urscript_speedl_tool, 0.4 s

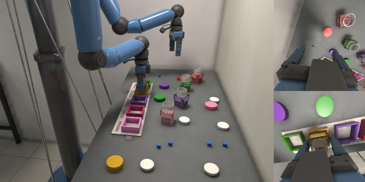R 14 482 1008, 0 100 0, -17 0 -99, 72. L 217 369 1236, 0 100 0, 18 0 -98, 94. Base. Camera 541, -1 45 89, 100 2 0

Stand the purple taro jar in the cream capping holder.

speedl(in_tool([0.009, 0.001, -0.106, 0.00, 0.00, 0.07]), a=5) # right
rq_move(38) # right
speedl(in_tool([0.000, 0.000, 0.000, 0.00, 0.00, 0.00]), a=5) # left
rq_move(0) # left
set_base([0.000, 0.000, 0.000])
